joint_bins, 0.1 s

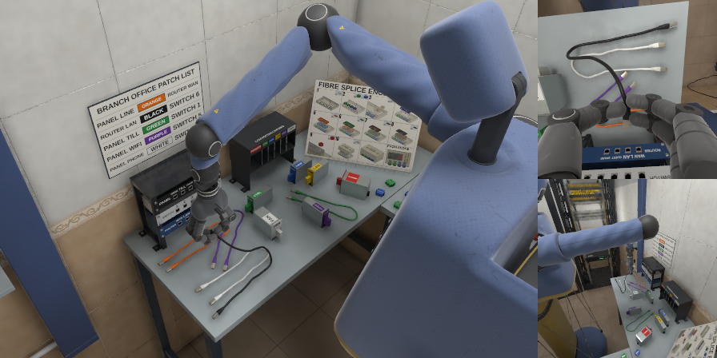R joints 100 7 -115 103 -65 4 103, 656 118 137, -1 0 -100, 15 99 -1, 2, tips 0 -14 159, 15 7 158, -15 14 160. Torso joints 896. Base. Camera -125 637 1205, 54 -51 -67, -69 -73 1

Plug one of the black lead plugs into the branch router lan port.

126 127 124 122 131 125 118 0 128 128 128 128 128 128 128 128 128 129 128 128 128
